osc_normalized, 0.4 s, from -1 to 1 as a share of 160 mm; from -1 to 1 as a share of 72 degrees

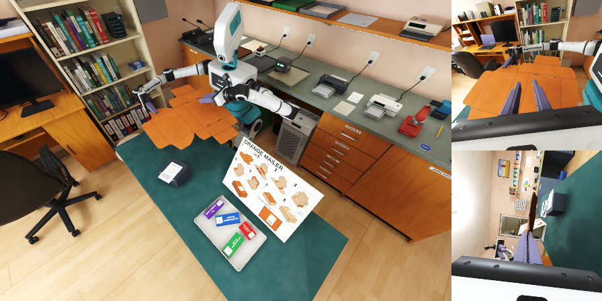R 621 -74 206, 7 100 0, 0 0 -100, 2. L 424 150 312, 23 -87 -44, -97 -26 0, 30. Base. Camera 952 869 920, -44 -46 -77, -71 71 -2

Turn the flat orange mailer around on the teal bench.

[0.025, -0.065, -0.081, -0.005, -0.052, 0.034, 1.00, -0.032, -0.072, -0.170, 0.000, 0.000, 0.003, 0.53, 0.000, 0.000, 0.000]
